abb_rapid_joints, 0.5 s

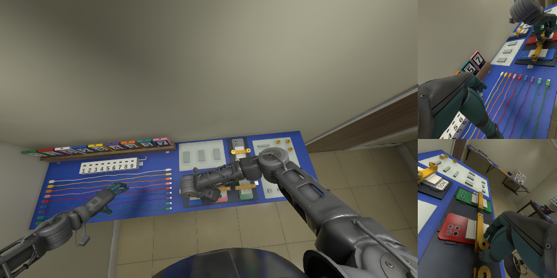R joints 47 6 -108 88 66 -103 -149, 216 -26 42, -2 0 -100, -43 -90 1, 28, tips 14 25 125, 22 72 127, 6 65 125, -10 40 66. L joints 40 106 -100 124 -7 2 66, 249 415 155, -1 0 -100, -82 57 0, 96, tips 15 12 123, 21 -106 124, 4 -106 125, -13 -107 122. Torso joints 584. Base. Head -9 69. Camera 214 -8 864, 36 -5 -93, -15 -99 0
T_ROB_R: MoveAbsJ [47.2,6.0,-108.3,88.1,65.8,-102.8,-148.7], vmax, fine, tool0;
T_ROB_R: g_MoveTo 28.0;
T_ROB_R: Set_thumb [14.4,25.3,125.3];
T_ROB_R: Set_index [21.6,71.5,126.9];
T_ROB_R: Set_middle [6.2,65.1,125.2];
T_ROB_R: Set_ring [-10.0,39.9,65.9];
T_ROB_L: MoveAbsJ [40.3,106.3,-99.8,124.5,-7.4,1.8,65.8], vmax, fine, tool0;
T_ROB_L: g_MoveTo 96.0;
T_ROB_L: Set_thumb [15.0,12.0,123.1];
T_ROB_L: Set_index [21.1,-105.7,124.2];
T_ROB_L: Set_middle [4.0,-106.2,125.3];
T_ROB_L: Set_ring [-12.5,-106.9,121.5];
Set_torso [583.9];
Set_base [0.0,0.0,0.0];
Set_head [-8.6,68.7];

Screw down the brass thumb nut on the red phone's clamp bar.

T_ROB_R: MoveAbsJ [37.9,17.9,-89.9,89.3,73.8,-90.5,-116.2], vmax, fine, tool0;
T_ROB_R: g_MoveTo 4.5;
T_ROB_R: Set_thumb [16.2,46.7,118.7];
T_ROB_R: Set_index [22.6,57.7,122.8];
T_ROB_R: Set_middle [6.2,57.0,122.2];
T_ROB_R: Set_ring [-10.0,39.9,62.9];
T_ROB_L: MoveAbsJ [40.4,106.3,-100.0,124.5,-7.4,1.8,65.8], vmax, fine, tool0;
Set_base [0.0,-0.1,0.0];
Set_head [-8.8,68.7];
